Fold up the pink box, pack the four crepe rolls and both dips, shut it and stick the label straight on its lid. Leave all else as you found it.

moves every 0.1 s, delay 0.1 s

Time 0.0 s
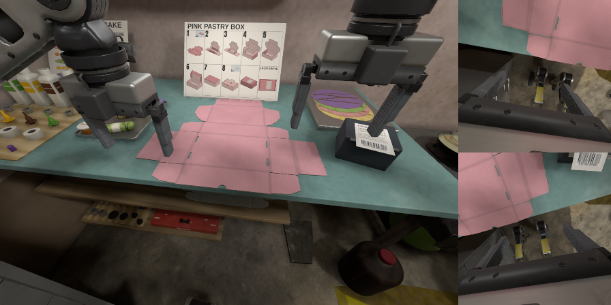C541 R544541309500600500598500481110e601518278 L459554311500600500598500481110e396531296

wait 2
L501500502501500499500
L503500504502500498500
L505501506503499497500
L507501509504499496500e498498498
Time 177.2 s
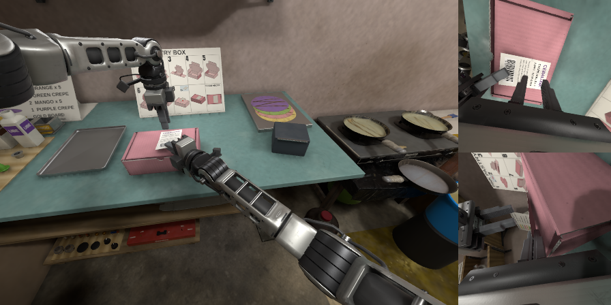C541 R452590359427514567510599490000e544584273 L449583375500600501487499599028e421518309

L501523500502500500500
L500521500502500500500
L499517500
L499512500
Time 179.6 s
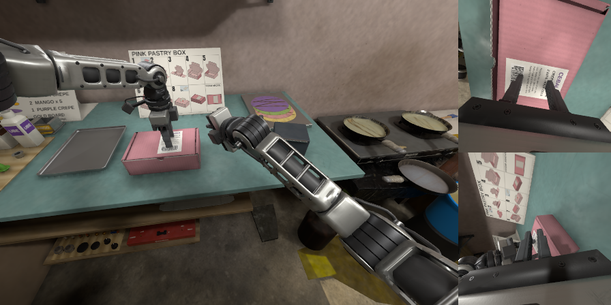C541 R491575368460549577552582475011e564575282 L451593369500600501487499599046e416519308

R540482521490509478500e510445528 L500498498497500500500
R534485515489508479500e504445524 L501493493500500500500
R526489510490507482500 L502490488502500500500
R513493504494504489500 L501495485503500501500
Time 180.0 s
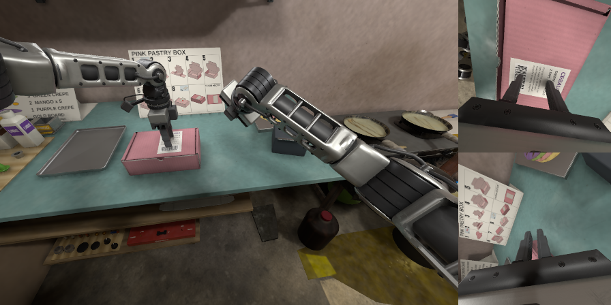C541 R505569375485567572568560459011e566557290 L451591366500600500487500599046e415518307

R504498501 L502503485503500501484
L502508491
L500510497500500500488
L500509500498500499500
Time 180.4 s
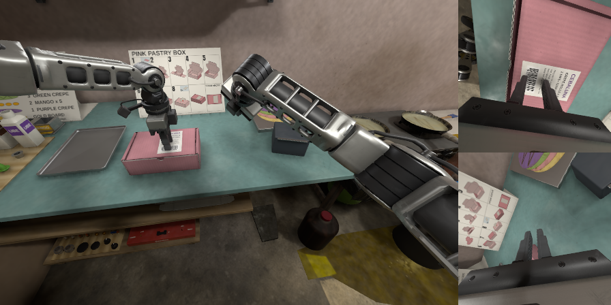C541 R507568375491571570571554455011e564552292 L452593361499600503487496599029e410516304

L500504501496500499500
L500500500495500500500
L499494500495500500500
L495477500
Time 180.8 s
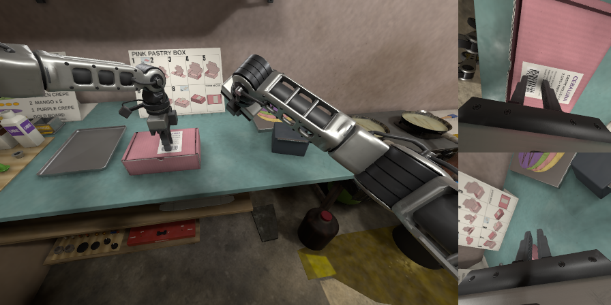C541 R507568375491571570571554455011e564552292 L451593361500600498487502599029e412518305

L489461500
L474458500501503500500
L459463499501507500500
L447474499503515501500e473493478
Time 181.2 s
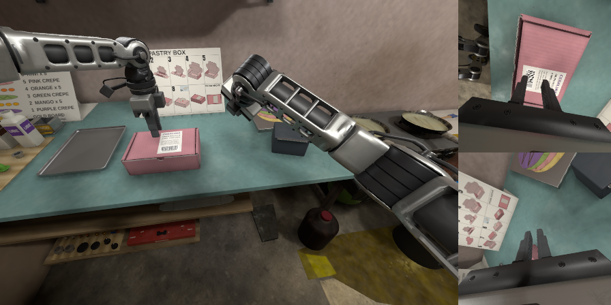C541 R507568375490571570571554455011e564552292 L443578361500600497490503599029e408513302

L441483499505522502500
L438488498505526503500
L438490498506529504500
L441491499507530504500
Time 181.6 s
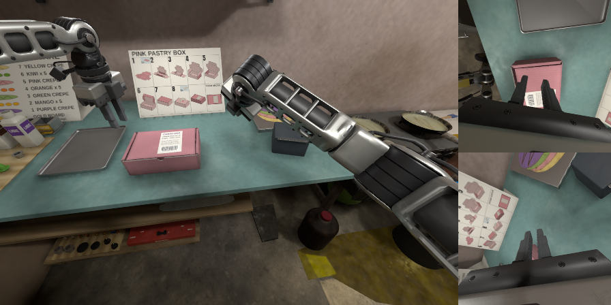C541 R507568375490571570571554455011e565552292 L413569360497600507530494595029e392514288

L445491499506529503500
L454492500505525503500
L465495500504521503500
L480497500503513502500e495500492
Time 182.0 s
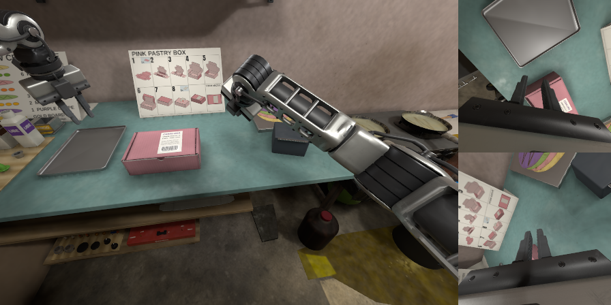C541 R507568375490571570571554455011e565552292 L395566360498599515561489579029e386518281

L492498500501506501500
L498499500
hold
hold
hold
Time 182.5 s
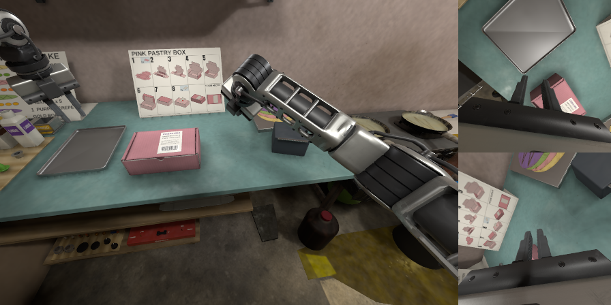C541 R507568375491571570571554455011e565552292 L391566360498599517568489573029e385517279

R500500500500500500540 L500500500500500500540
R500500500500500500540 L500500500500500500540
R500500500500500500540 L500500500500500500540
R500500500500500500540 L500500500500500500522
hold
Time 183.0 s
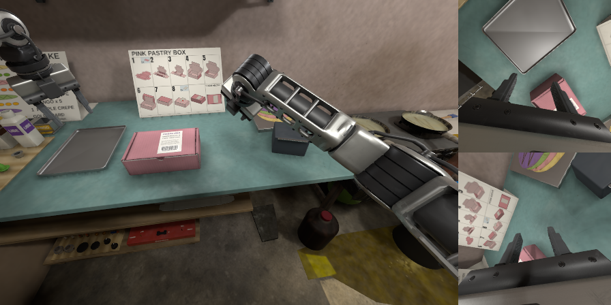C541 R507568375490571570571554455075e564552292 L391566360498599517568489573090e385517279

hold
hold
hold
hold
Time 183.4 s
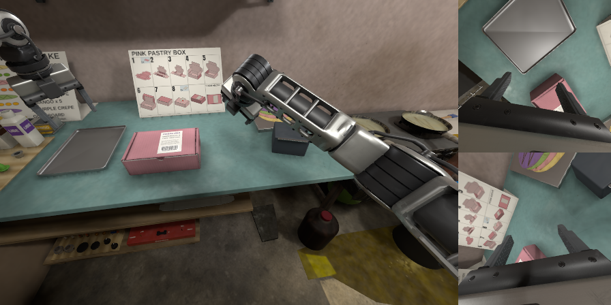C541 R507568375491571570571554455090e564552292 L391566360498599517568489573090e385517279

hold
hold
hold
hold
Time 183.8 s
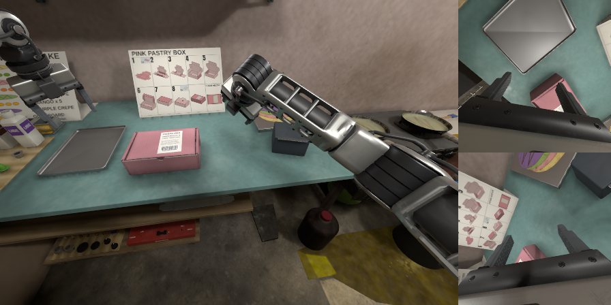C541 R507568375490571570571554455090e564552292 L391566360498599517568489573090e385517279

done
